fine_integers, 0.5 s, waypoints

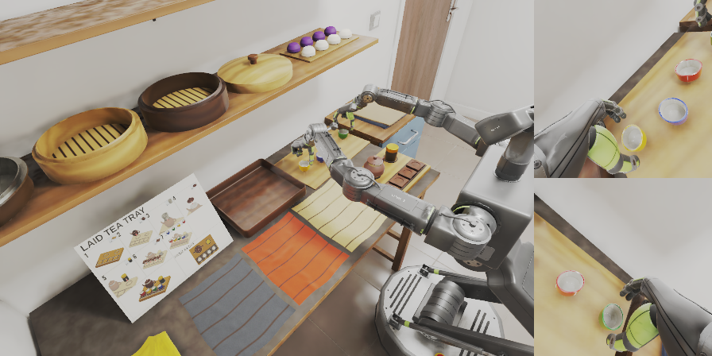R 708 -270 84, 1 1 -100, 100 0 1, 68, tips 15 5 124, 24 88 125, 6 89 125, -10 40 66, -22 39 59. L 712 44 81, -1 1 -100, -96 27 1, 68, tips 15 -6 124, 24 -88 126, 6 -88 125, -10 -40 66, -22 -39 60. Base. Camera 33 903 939, 56 -51 -66, -73 -67 -11
70822,-26954,8363,-22184,-22224,-188,6847,1483,512,12434,2395,8846,12543,627,8871,12512,-1021,3991,6622,-2176,3883,5945,71217,4355,8122,18976,-25017,-125,6793,1530,-550,12445,2397,-8843,12552,648,-8843,12516,-1004,-4009,6585,-2174,-3857,5967,0,0,0

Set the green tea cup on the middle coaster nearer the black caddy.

71148,-26878,8058,-22156,-22200,-153,6810,1482,534,12436,2398,8827,12544,628,8852,12510,-1026,3983,6625,-2125,3938,5904,71475,4407,7803,18970,-24977,-154,6806,1534,-545,12443,2394,-8861,12551,645,-8861,12518,-1011,-4029,6550,-2148,-3854,5966,-90,0,1
